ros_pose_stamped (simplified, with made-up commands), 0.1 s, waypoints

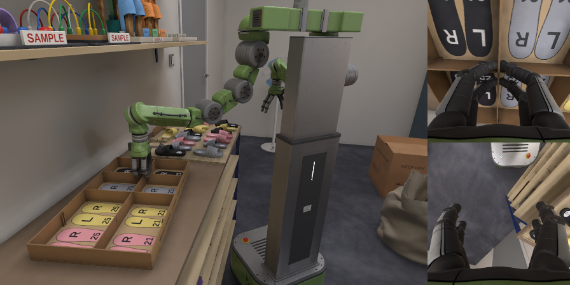R 355 -155 163, 0 0 -100, 0 100 0, 126, tips 18 -74 147, 18 74 147, -18 74 147, -18 -74 147. L 20 717 52, 5 -1 -100, -87 49 -5, 0, tips 18 7 146, 18 -7 146, -18 -7 146, -18 7 146. Base. Camera -1010 876 575, 85 -39 -36, -41 -91 1
right_pose: {position: {x: 0.3550, y: -0.1555, z: 0.1631}, orientation: {x: 0.000, y: -1.000, z: 0.000, w: 0.001}}
right_gripper: {position: 0.1261}
right_thumb: {thumb_x: 0.0184, thumb_y: -0.0738, thumb_z: 0.1467}
right_index: {index_x: 0.0184, index_y: 0.0737, index_z: 0.1467}
right_middle: {middle_x: -0.0184, middle_y: 0.0737, middle_z: 0.1467}
right_ring: {ring_x: -0.0184, ring_y: -0.0737, ring_z: 0.1467}
left_pose: {position: {x: 0.0199, y: 0.7169, z: 0.0524}, orientation: {x: -0.506, y: 0.862, z: -0.018, w: 0.016}}
left_gripper: {position: 0.0000}
left_thumb: {thumb_x: 0.0185, thumb_y: 0.0072, thumb_z: 0.1458}
left_index: {index_x: 0.0184, index_y: -0.0068, index_z: 0.1462}
left_middle: {middle_x: -0.0184, middle_y: -0.0069, middle_z: 0.1459}
left_ring: {ring_x: -0.0184, ring_y: 0.0071, ring_z: 0.1461}
base: {forward: 0.0000, left: 0.0000, turn_left: 0.000}

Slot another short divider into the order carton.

right_pose: {position: {x: 0.3549, y: -0.1550, z: 0.1632}, orientation: {x: 0.000, y: -1.000, z: 0.000, w: 0.000}}
left_pose: {position: {x: 0.0201, y: 0.7164, z: 0.0502}, orientation: {x: -0.507, y: 0.862, z: -0.020, w: 0.013}}
left_thumb: {thumb_x: 0.0185, thumb_y: 0.0082, thumb_z: 0.1458}
left_index: {index_x: 0.0184, index_y: -0.0083, index_z: 0.1462}
left_middle: {middle_x: -0.0184, middle_y: -0.0084, middle_z: 0.1460}
left_ring: {ring_x: -0.0184, ring_y: 0.0088, ring_z: 0.1461}
base: {forward: 0.0003, left: -0.0002, turn_left: 0.000}
